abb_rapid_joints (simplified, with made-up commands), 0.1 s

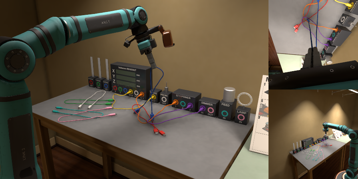R joints -14 -1 88 -17 82 58, 684 91 279, 25 -24 -94, 68 73 0, 3. Camera 23 -783 561, 50 80 -34, 84 -54 -3
MoveAbsJ [-14.2,-0.8,87.6,-17.1,82.2,57.9], v10, fine, tool0;
g_MoveTo 2.9;

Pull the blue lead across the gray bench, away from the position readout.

MoveAbsJ [-14.2,-0.5,85.0,-17.0,84.4,57.2], v150, fine, tool0;
g_MoveTo 0.4;
